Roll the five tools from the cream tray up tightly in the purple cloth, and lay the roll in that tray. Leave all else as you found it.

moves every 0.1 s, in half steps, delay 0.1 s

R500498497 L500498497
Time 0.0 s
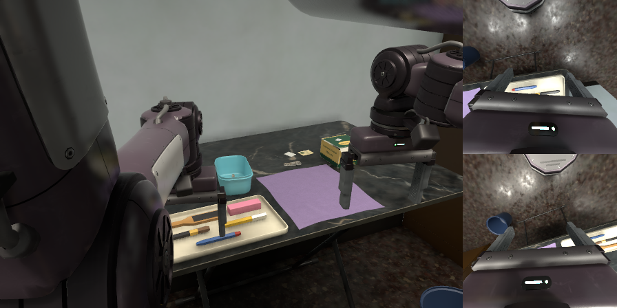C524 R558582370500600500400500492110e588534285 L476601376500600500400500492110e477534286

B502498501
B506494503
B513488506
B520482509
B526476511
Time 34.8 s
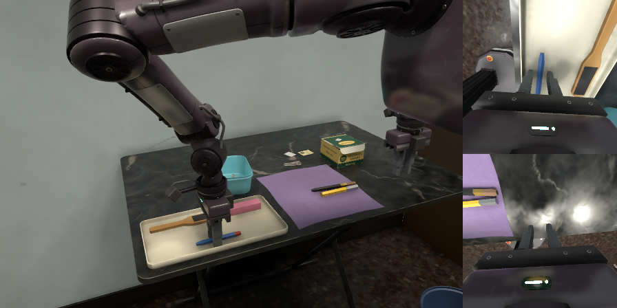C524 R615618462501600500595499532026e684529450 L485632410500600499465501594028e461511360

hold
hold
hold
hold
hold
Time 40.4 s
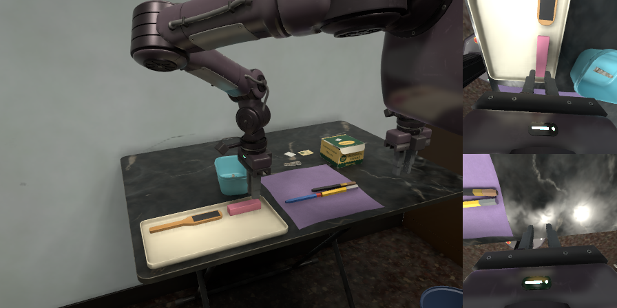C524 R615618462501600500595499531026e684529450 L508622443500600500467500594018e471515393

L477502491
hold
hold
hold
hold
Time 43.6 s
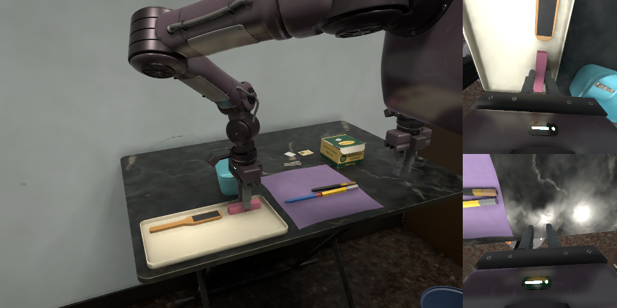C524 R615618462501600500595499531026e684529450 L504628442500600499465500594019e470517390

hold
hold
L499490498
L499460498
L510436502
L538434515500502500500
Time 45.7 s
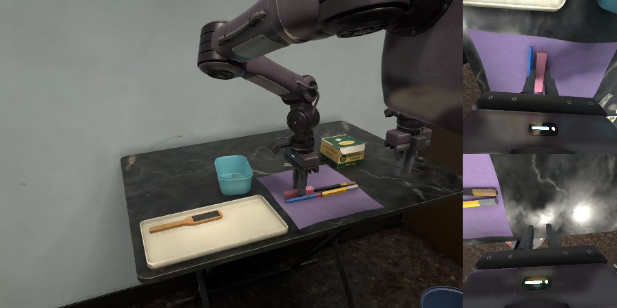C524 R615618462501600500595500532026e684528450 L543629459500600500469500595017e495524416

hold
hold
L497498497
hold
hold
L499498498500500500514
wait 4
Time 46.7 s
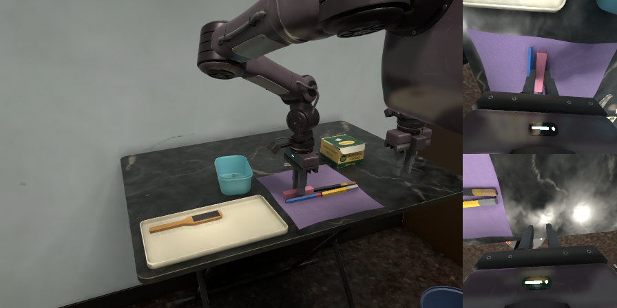C524 R615618462501600500595500531026e684528450 L543629459500600499469501595017e494524416

hold
hold
L497478497
L496450495
L473442486
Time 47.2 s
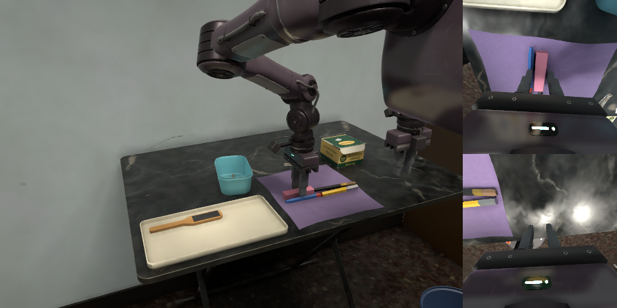C524 R615618462501600500595500531026e684529450 L543627458500600499469501595031e494523415

L442454473
L418474466500498500500
L409494461
L406504461e449484444
L406506461e453482443
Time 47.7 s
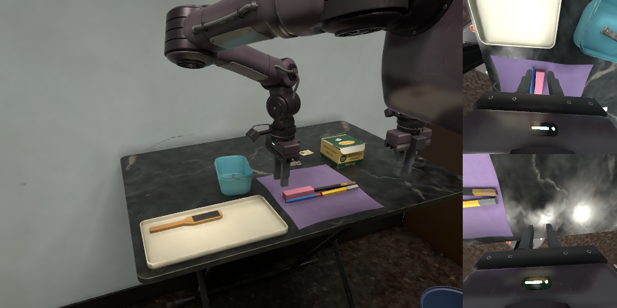C524 R615618462501600500595500532026e684529450 L526618452500600500468500595031e479516405

L407506459500498500500e458486439
L409506461e463486439
L409506461
L407506459
L406506461
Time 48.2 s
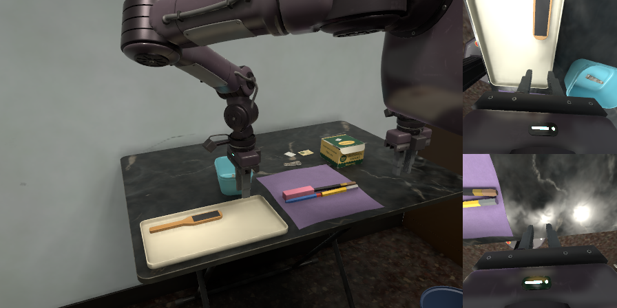C524 R615618462501600500595499531026e684529450 L500619442500600500467500594031e467512387

L409506461500498500500
L409506461
L407506459
L414504464e492488465
L424504467501498502500e495490478
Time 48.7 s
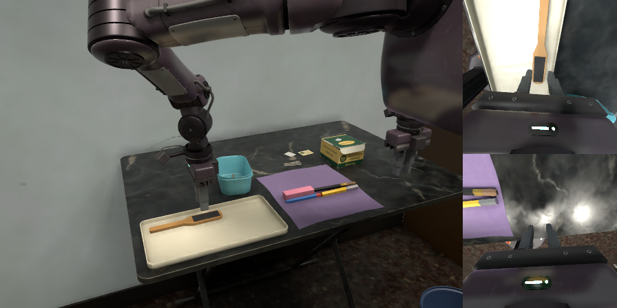C524 R615618462501600500595499531026e684529450 L474622432500600500466500594031e462510372

L444502476
L467500485
L486500493
L497498497
hold
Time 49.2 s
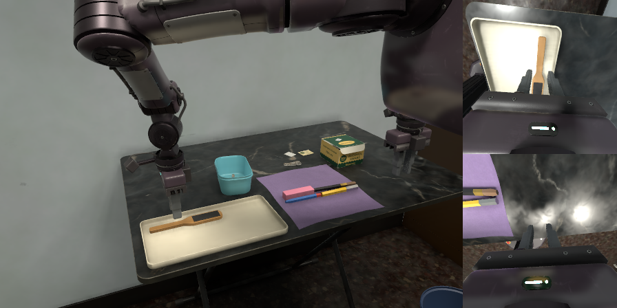C524 R615618462501600500595499532026e684529450 L460623426500600500466500594031e461508367

hold
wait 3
L506498501
hold
hold
hold
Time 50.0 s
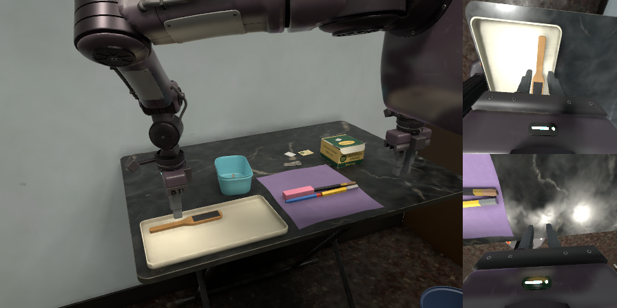C524 R615618462501600500595499532026e684529450 L460622427500600500466500594031e461508367

L502498499500500500506
hold
hold
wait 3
L502504499
L502522499
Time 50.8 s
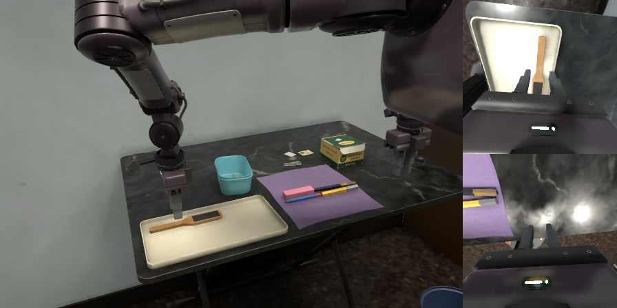C524 R615618462501600500595499531026e684529450 L460622427500600500466500594037e461508367

L502538496
L502538496
L502530499
L503514500500500500500
L502502499
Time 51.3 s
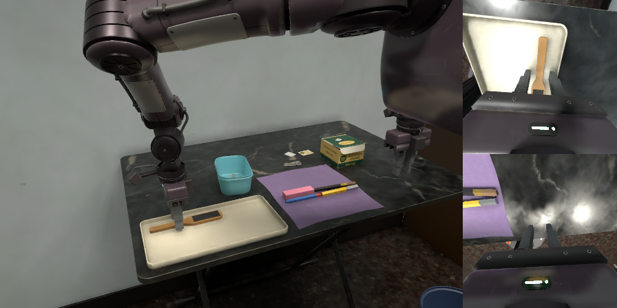C524 R615618462501600500595499531026e684529450 L461631427500600500466500594037e462512370

hold
hold
L502498499500500500479
hold
hold
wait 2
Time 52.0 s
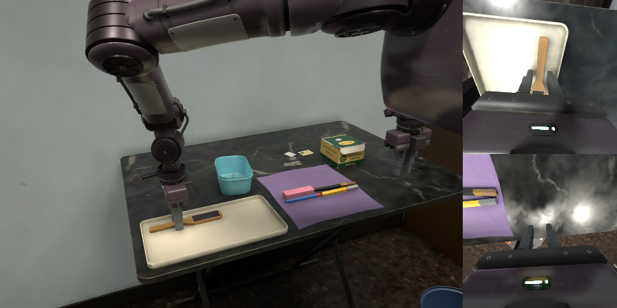C524 R615618462501600500595499531026e684529450 L460632427500600500466500594028e462512371

hold
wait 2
L502488499
L502460499
L510436502
L537432511500502500500
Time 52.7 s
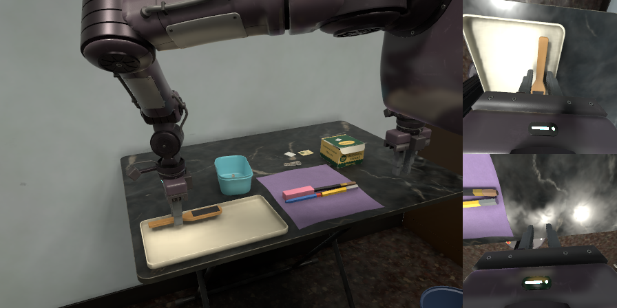C524 R615618462501600500595499531026e684529450 L461626427500600500466500594027e462510369

L563442521
L582466531498502501500e504494533
L594486537500504500500e509500555
L599496536500504500500
L597496537500504500500
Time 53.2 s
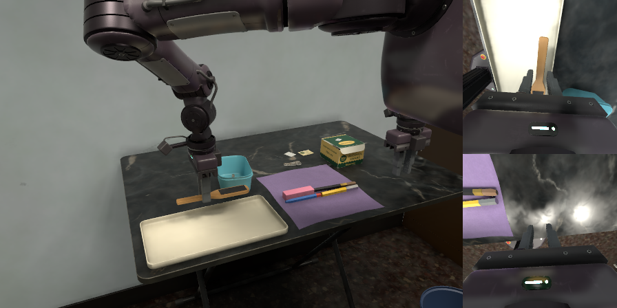C524 R615618462501600500595499531026e684529450 L481616434500600500468500595027e462507373

L599496536499504498500
L599496536502504499500
L597496534500504500500
L597496537500504500500e537512573
L597496537500504500500e544510575
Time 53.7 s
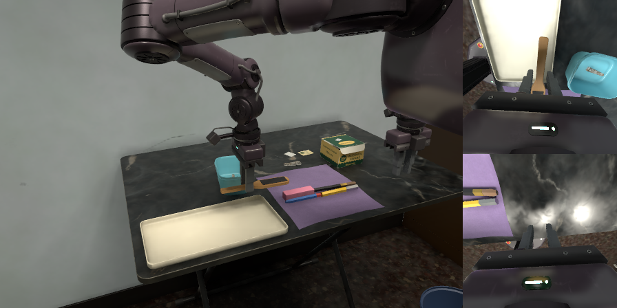C524 R615618462501600500595499531026e684529450 L508615444500600499472500596027e468511390

L596494535502504499500e548512572
L596494535502504499500e554514569
L596496535500504500500e561514569
L597496534500504500500
L595500534500504500500
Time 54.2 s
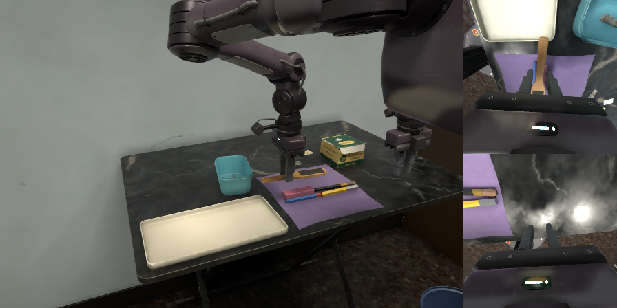C524 R615618462501600500595499531026e684529450 L535614454500600499475500597027e483514409

L588510532502504499500
L570524526
L540542514
L515550503500502500500
L502542499
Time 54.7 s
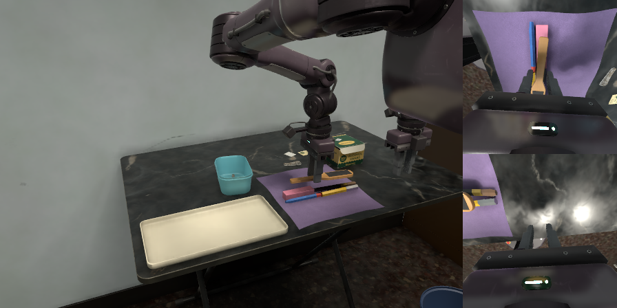C524 R615618462500600500595500531026e684529450 L554622461500600499478501597027e500521420

L499526498
L499512498
hold
L500498497
hold
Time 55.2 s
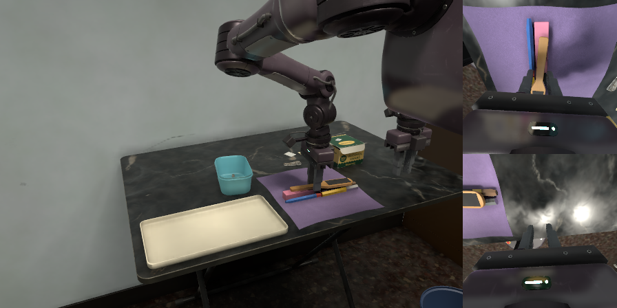C524 R615618462500600500595500532026e684529450 L554627461500600499478501598027e502524420

hold
hold
L497498497
L495498497
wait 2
L500498497500500500510
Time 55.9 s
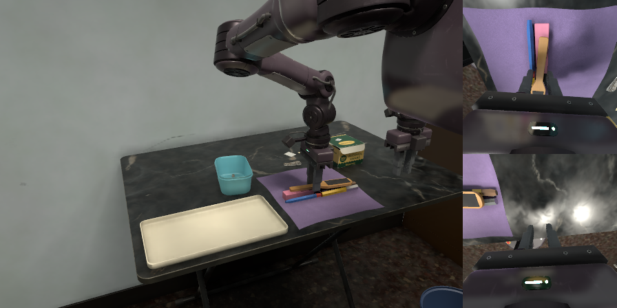C524 R615618462501600500595500531026e684529450 L554627461500600500478500598027e502524420

L500498497500500500507
hold
hold
hold
hold
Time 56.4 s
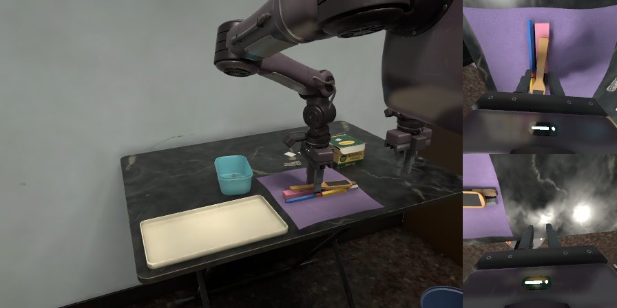C524 R615618462501600500595500531026e684529450 L554627461500600499478501598034e502524420

hold
R496500495 L498480494e495484504
R492502491e495498507 L497452490500502500500
R489502486e492498509 L493456482500514500500
R486502486e488500510 L491480474500530500500
R483504483e488502510 L489498468500536500500
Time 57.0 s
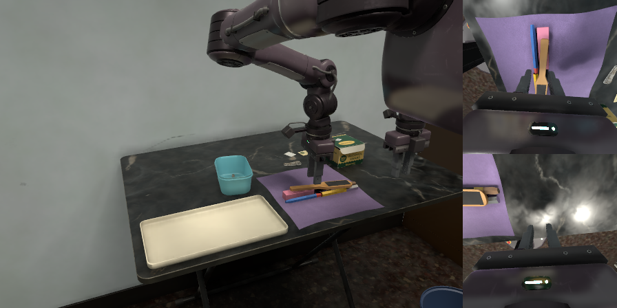C524 R613619460500600500595500532026e683528450 L553619458500600500486500599034e499519420

R482506481 L489504465500538500500
R482508478 L487506462500538500500
R481508477 L488506463500538500500
R479506478 L488506463500538500500
R479506478e479508509 L488506463500538500500
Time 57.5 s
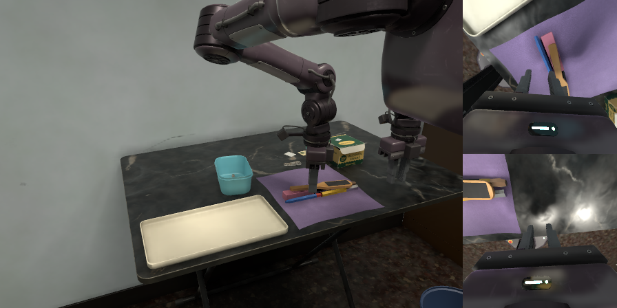C524 R608621455501600500595500531026e679531452 L550621449500600500523500597034e494517418

R478508476e476500515 L488506463500536500500
R477508478e476500515 L488506463500536500500
R479508478 L488506463500538500500
R479508478 L488506463500538500500
R479508478 L488506463500538500500
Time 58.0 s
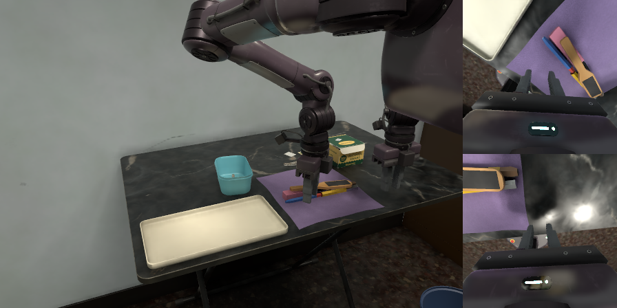C524 R602623449501600500595499531026e673532455 L546623439499600500557500583034e489515415

R479506478 L488506463500538500500
R482506478 L488506463500536500500
R484506480 L491506464500536500500
R485506481 L491506464500538500500e492488496
R487504485e484500508 L489506465500538500500
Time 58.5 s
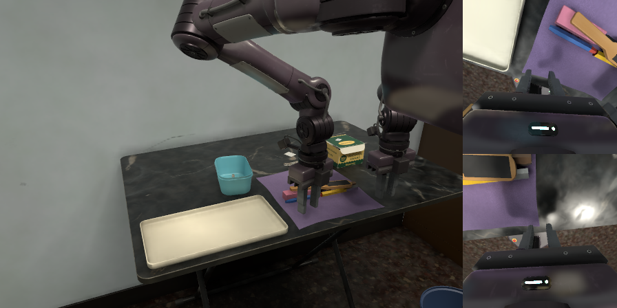C524 R597625444501600500595500531026e667536456 L543625430499600500582500557034e485513412

R490504488e483494511 L489504468500534500500
R490502490e485494510 L492504471500530500500e486502486
R494500492e489496506 L494502479500522500500e485512481
R496500493e494500502 L497502487500512500500e487512485
Re496502501 L499500493e494508492
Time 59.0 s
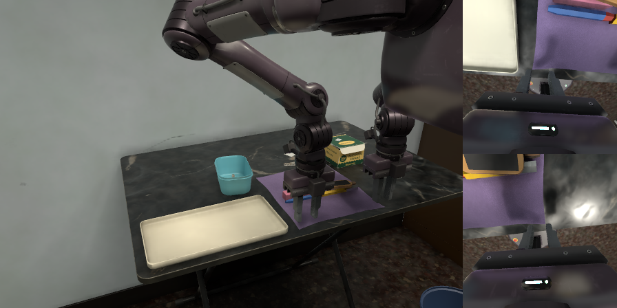C524 R594626442501600500595499531026e663536457 L541626422500600500595500532034e482513409

hold
R500500500
hold
hold
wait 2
L502500499
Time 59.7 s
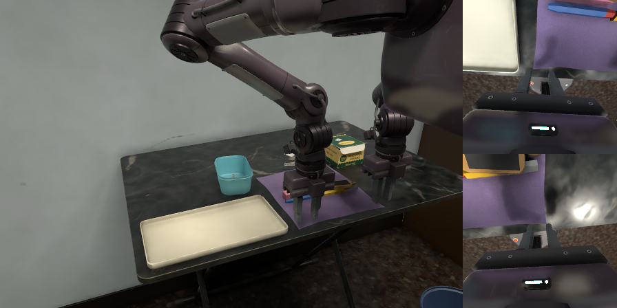C524 R594627442501600500595500532026e663536458 L541626422499600500595500531034e481514408

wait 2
R500512497 L500514503500500500491
R500526497 L499530506
R500528497 L500530503
R499522498 L500524500
R499512498501502502500 L500514497
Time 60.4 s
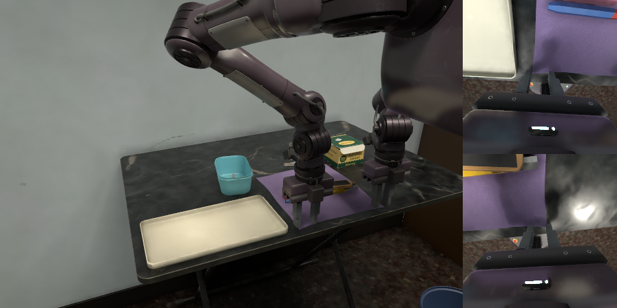C524 R594631441501600500595499531026e662538457 L541631423499600500595501531029e483517409

hold
hold
hold
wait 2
R502500499500500500495 L499502498500500500495
hold
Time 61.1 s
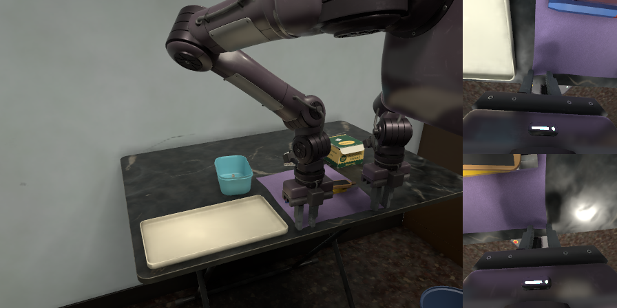C524 R594633441500600500595500531026e663538456 L541633423500600500595500531025e483518408

hold
R502500499500500500495
L499502498500500500495
R502500499502500499495
L500502497498500501495
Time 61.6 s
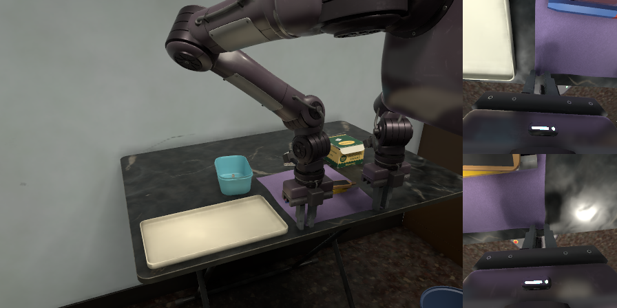C524 R594633441500600500595500531016e663538456 L541633423500600500595500531017e483518408

R502500499500500500497
L499502498500500500496
R502502499499500498497
L496502495498500501497
R503500500502500499497
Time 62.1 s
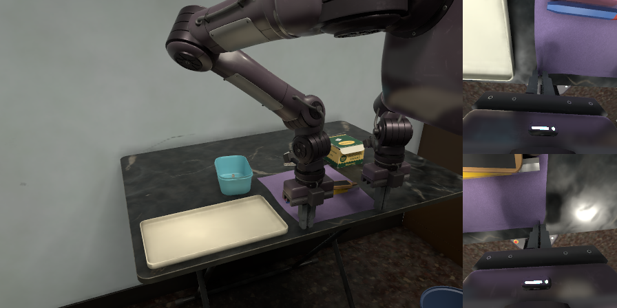C524 R594633441500600500595500531002e662538456 L541633423501600500595499531008e483518408

L493502495500500503497
hold
R508502501500500497505
L493502495498500501505
hold
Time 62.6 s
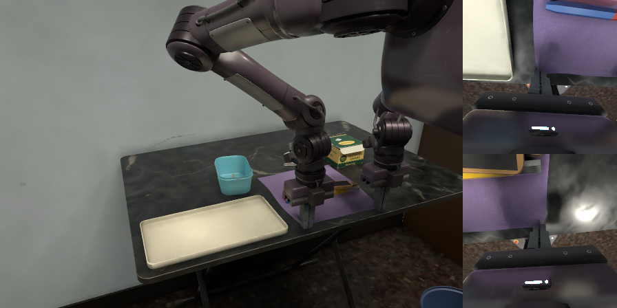C524 R593633441499600500595501531001e662538456 L541633423501600501595499531001e483518409

hold
hold
hold
hold
hold
R507486505 L494488502
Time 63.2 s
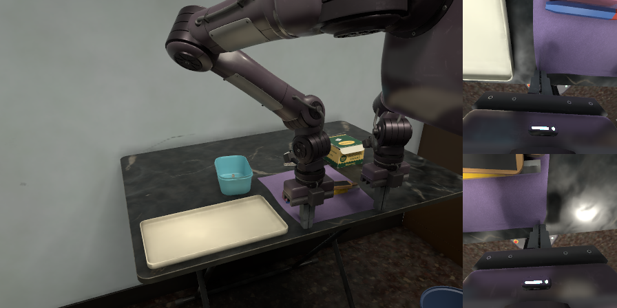C524 R593633441499600500595501531002e662538456 L541633423501600500595499531002e483518408

R503468510 L493472511
R499452521e494472518 L490456519
R495444532e488452530 L486444527
R491446543e479440535 L482444538
R488454551e477436535 L477452547
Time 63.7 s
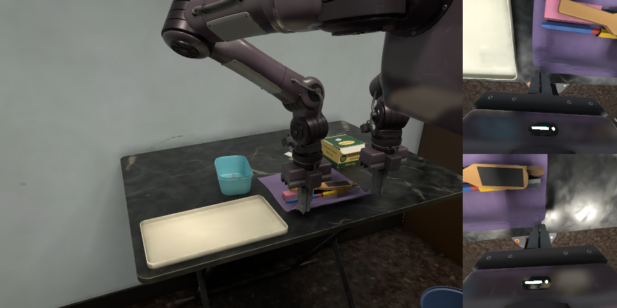C524 R592622447499600500595501531002e662532460 L540622429501600500595499531002e482512409

R484464560e474444529 L472462557500498503500
R483476565e478464518 L473474561
R483492565e479484509 L473490561
R485506561e477496506 L474504560
R486520553e477504503 L476518550
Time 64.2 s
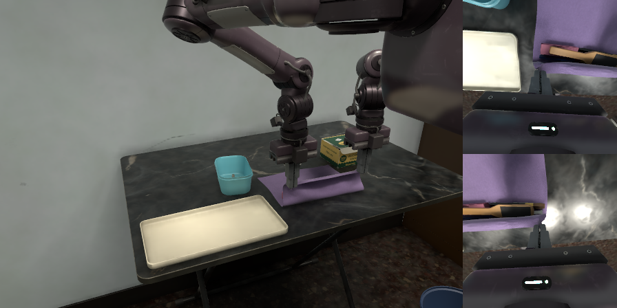C524 R586616463500600500595500531002e656521466 L535616446501600500595499531002e482506411

R490528542e477508501 L479528541
R496532529 L483532527
R499530521 L489530514
R502518509 L492518506
hold
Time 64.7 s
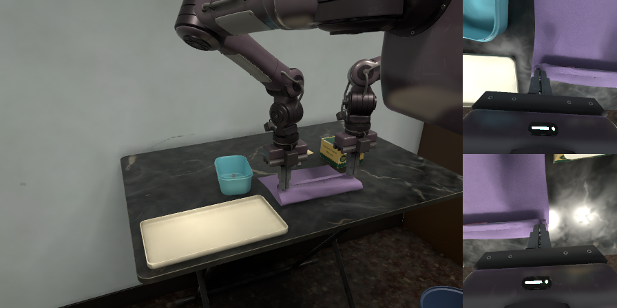C524 R583624472500600500595500531002e651523466 L532624455501600500595499531002e487510414

R506500501
hold
hold
hold
hold
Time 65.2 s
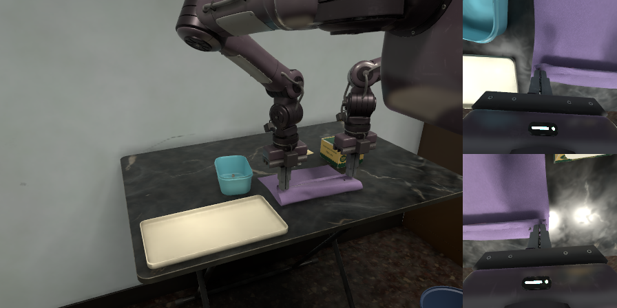C524 R583624472500600500595500531002e650523466 L532624455501600500595499531002e487510414

R506498501502500499524 L495498497500500503524
hold
hold
L495500497
hold
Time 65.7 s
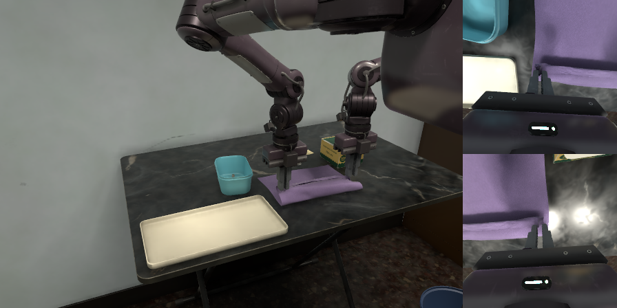C524 R584624472500600501595500531016e651523466 L531624455500600500595500531013e487510415

R500498500
L500496497
R495484507 L498482507
R490466519 L495464519
R477478545 L489476543
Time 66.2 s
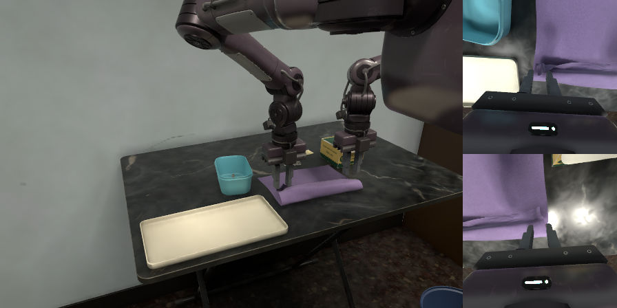C524 R583622474500600501595499531026e650523466 L530621457499600500595500531026e487509415

R468504568 L481504572
R461516581 L479520585
R459518583 L477520586
R462518577 L479518582
R466516572 L480516576
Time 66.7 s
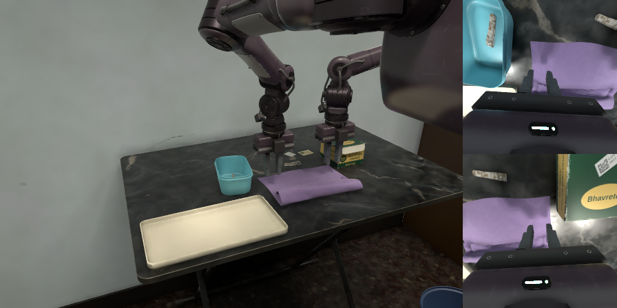C524 R574624494501600500595499531026e637522467 L525624478500600499595500531026e497511421

R475512554 L484512560
R482506535 L489506537
R492502519 L494502518
hold
hold
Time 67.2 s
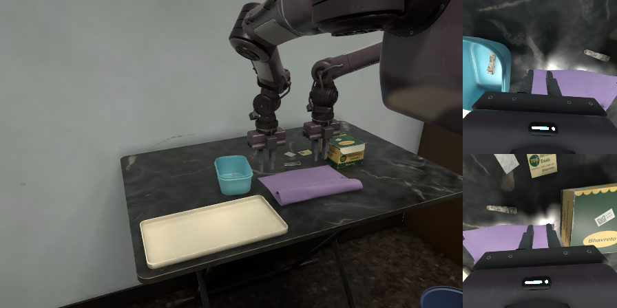C524 R568627506501600500595499531026e619523463 L522627490500600500595500531026e512517427

hold
hold
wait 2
R503496495 L501496494
hold
hold
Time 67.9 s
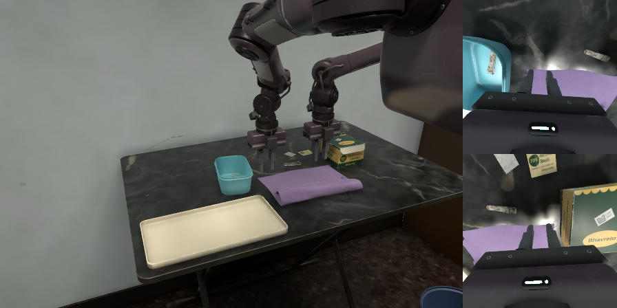C524 R568626506500600501595499531026e620523463 L522626490500600500595500531026e511517427

hold
R505514491 L501514494
R504528486 L499528493
R504530489 L501530494
R503522495 L500522497
R502510496
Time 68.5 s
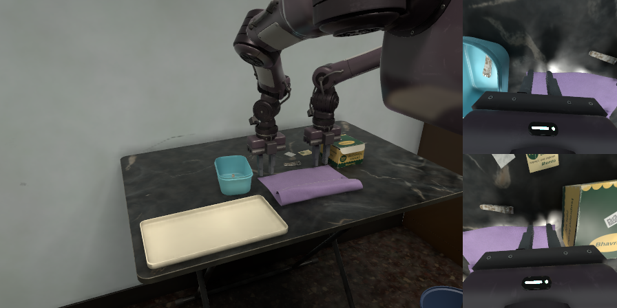C524 R569631505501600501595499531026e619526462 L522631490500600500595500531026e514521426

R502500496 L502500496
L501502494
hold
R502500496500500500495 L501500494500500500495
hold
hold
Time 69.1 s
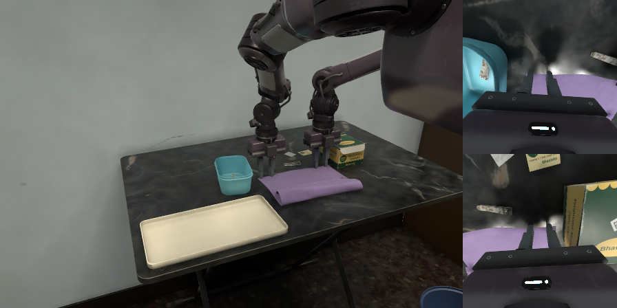C524 R569633505500600501595500531026e618527461 L522633490500600500595500531025e516522426

L501500494500500500495
hold
R505500496500500500495 L498500494500500500495
hold
R505500496500502500495 L498500494500500500497
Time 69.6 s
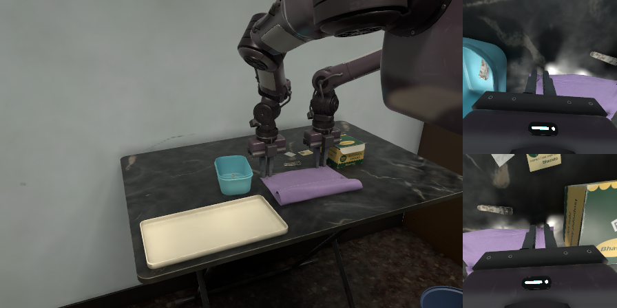C524 R569633505500600500595500532016e618527461 L523633490500600500595500531011e516522426

hold
R506500498500500497497 L498502494498498501497
hold
R509500498502500499497 L494502492500500503497
hold
